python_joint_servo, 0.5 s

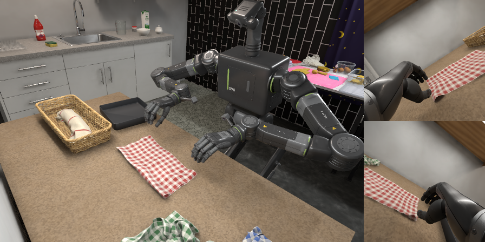R joints 55 56 -69 139 -12 -73 85, 489 -154 76, 63 13 -76, 77 0 64, 27, tips 15 26 125, 21 68 125, 4 68 125, -12 68 122, -27 70 109. L joints 64 58 -77 135 -10 -62 89, 507 140 76, 61 -21 -76, -76 9 -64, 26, tips 15 -26 125, 21 -68 125, 4 -67 125, -13 -68 122, -28 -70 109. Torso joints 194. Base. Camera 1006 583 603, -59 -64 -50, -75 66 4
right.servo_j([0.957, 0.977, -1.211, 2.426, -0.213, -1.278, 1.485])
right.gripper.move(0.027)
right.move_thumb(0.015, 0.026, 0.125)
right.move_index(0.021, 0.068, 0.125)
right.move_middle(0.004, 0.068, 0.125)
right.move_ring(-0.012, 0.068, 0.122)
right.move_little(-0.027, 0.070, 0.109)
left.servo_j([1.122, 1.015, -1.353, 2.351, -0.167, -1.085, 1.549])
left.gripper.move(0.026)
left.move_thumb(0.015, -0.026, 0.125)
left.move_index(0.021, -0.068, 0.125)
left.move_middle(0.004, -0.067, 0.125)
left.move_ring(-0.013, -0.068, 0.122)
left.move_little(-0.028, -0.070, 0.109)
torso.move(0.194)
base.move(0.000, 0.000, 0.000)

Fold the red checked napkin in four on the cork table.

right.servo_j([0.679, 0.879, -0.889, 2.417, -0.192, -1.217, 1.263])
right.gripper.move(0.036)
right.move_thumb(0.015, 0.020, 0.125)
right.move_index(0.021, 0.074, 0.125)
right.move_middle(0.004, 0.074, 0.125)
right.move_ring(-0.012, 0.074, 0.122)
right.move_little(-0.027, 0.076, 0.109)
left.servo_j([1.126, 1.016, -1.352, 2.349, -0.155, -1.089, 1.546])
left.gripper.move(0.034)
left.move_thumb(0.015, -0.021, 0.125)
left.move_index(0.021, -0.073, 0.125)
left.move_middle(0.004, -0.073, 0.125)
left.move_ring(-0.013, -0.073, 0.122)
left.move_little(-0.028, -0.076, 0.109)
torso.move(0.195)
